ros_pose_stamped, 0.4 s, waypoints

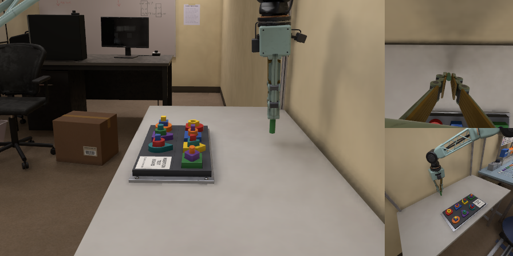R 1022 208 104, 6 -2 -100, -64 -77 -2, 15. Base. Camera 246 -591 378, 51 81 -29, 85 -53 1
pose: {position: {x: 1.0217, y: 0.2084, z: 0.1044}, orientation: {x: -0.939, y: 0.342, z: -0.032, w: 0.000}}
gripper: {position: 0.0147}
base: {forward: 0.0000, left: 0.0000, turn_left: 0.000}

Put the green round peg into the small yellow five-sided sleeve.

pose: {position: {x: 0.9204, y: 0.3138, z: 0.1327}, orientation: {x: -0.949, y: 0.313, z: -0.023, w: -0.003}}
gripper: {position: 0.0083}
base: {forward: -0.0001, left: 0.0000, turn_left: 0.000}
